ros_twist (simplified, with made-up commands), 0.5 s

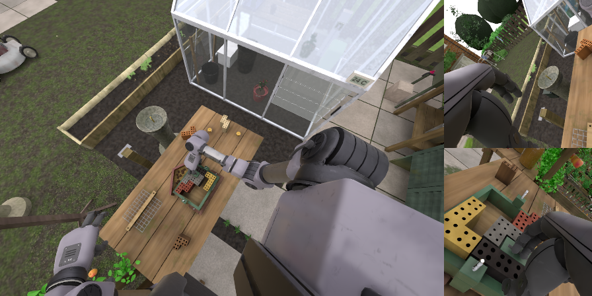R 421 -156 95, 0 1 -100, 2 100 1, 39, tips 15 19 124, 23 74 125, 5 74 125, -11 40 65, -27 38 59. L 480 200 422, 34 -2 -94, -63 74 -24, 72, tips 15 -4 124, 24 -90 126, 5 -90 125, -11 -40 66, -27 -38 59. Base. Head -60 69. Camera 188 -49 954, 18 -31 -93, -87 -50 0

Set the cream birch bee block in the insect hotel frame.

right_twist: {linear: {x: 0.001, y: -0.014, z: 0.069}, angular: {x: -0.02, y: -0.03, z: -0.04}}
right_gripper: {position: 0.044}
right_thumb: {thumb_x: 0.000, thumb_y: -0.004, thumb_z: 0.000}
right_index: {index_x: -0.001, index_y: 0.006, index_z: 0.000}
right_middle: {middle_x: 0.000, middle_y: 0.003, middle_z: 0.000}
right_ring: {ring_x: 0.000, ring_y: 0.000, ring_z: 0.000}
right_little: {little_x: 0.000, little_y: 0.000, little_z: 0.000}
left_twist: {linear: {x: 0.000, y: 0.000, z: 0.000}, angular: {x: 0.00, y: 0.00, z: 0.00}}
left_gripper: {position: 0.072}
left_thumb: {thumb_x: 0.000, thumb_y: 0.000, thumb_z: 0.000}
left_index: {index_x: 0.000, index_y: 0.000, index_z: 0.000}
left_middle: {middle_x: 0.000, middle_y: 0.000, middle_z: 0.000}
left_ring: {ring_x: 0.000, ring_y: 0.000, ring_z: 0.000}
left_little: {little_x: 0.000, little_y: 0.000, little_z: 0.000}
cmd_vel: {linear: {x: 0.000, y: 0.000}, angular: {z: 0.000}}
head: {pan: 0.00, tilt: 0.00}
